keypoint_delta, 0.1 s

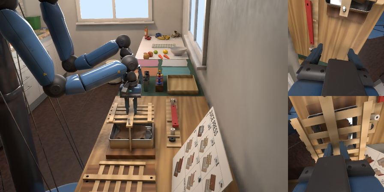R -72 534 1076, 0 100 0, 100 0 -3, 25. L -70 481 1310, 19 98 -1, -98 19 3, 84. Base. Camera 709, -1 40 92, 100 3 0

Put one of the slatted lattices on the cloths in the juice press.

R499520499526500500476500501 L500500500 B500500500
